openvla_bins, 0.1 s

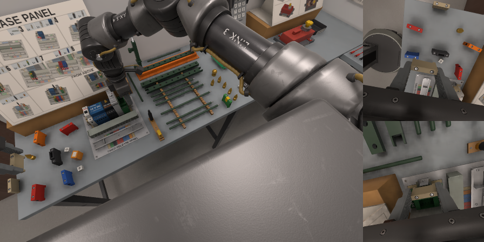R -232 -101 671, 0 48 88, 49 77 -41, 47. L -442 106 416, 0 48 88, -44 -79 43, 47. Base. Camera 1388, 0 -48 -88

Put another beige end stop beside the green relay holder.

128 128 128 128 128 128 79 128 128 128 128 128 128 80 128 128 128
